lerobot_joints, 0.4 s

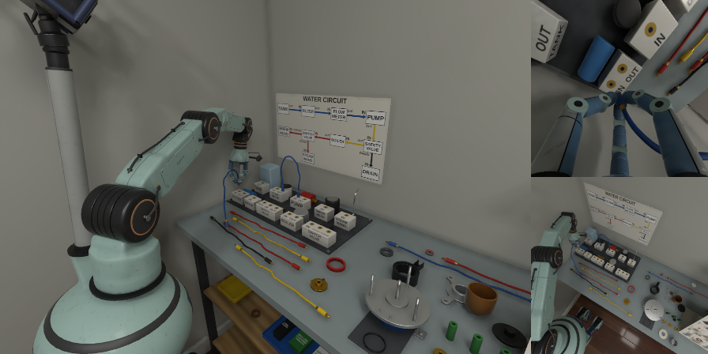R joints -30 59 41 1 84 -156, 532 338 104, -21 -2 -98, -97 -9 21, 7, tips 0 -12 146, 11 7 147, -8 5 146. Torso joints 274. Base. Camera -147 -632 590, 61 70 -38, 74 -67 -5
{"j1.pos": -29.9, "j2.pos": 59.4, "j3.pos": 40.9, "j4.pos": 0.9, "j5.pos": 83.8, "j6.pos": -155.7, "grip.pos": 5, "thumb_x.pos": 0.0, "thumb_y.pos": -12.0, "thumb_z.pos": 146.2, "index_x.pos": 11.4, "index_y.pos": 6.6, "index_z.pos": 146.7, "middle_x.pos": -8.3, "middle_y.pos": 5.0, "middle_z.pos": 146.0, "t1.pos": 274.3, "forward.pos": 0.0, "left.pos": 0.0, "turn_left.pos": 0.0}

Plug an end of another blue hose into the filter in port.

{"j1.pos": -30.0, "j2.pos": 59.9, "j3.pos": 40.4, "j4.pos": 1.1, "j5.pos": 83.1, "j6.pos": -155.6, "grip.pos": 0, "thumb_x.pos": 0.0, "thumb_y.pos": 3.1, "thumb_z.pos": 138.2, "index_x.pos": -7.7, "index_y.pos": -6.4, "index_z.pos": 133.6, "middle_x.pos": 8.8, "middle_y.pos": -4.0, "middle_z.pos": 135.0, "t1.pos": 274.4, "forward.pos": 0.2, "left.pos": 0.1, "turn_left.pos": 0.0}
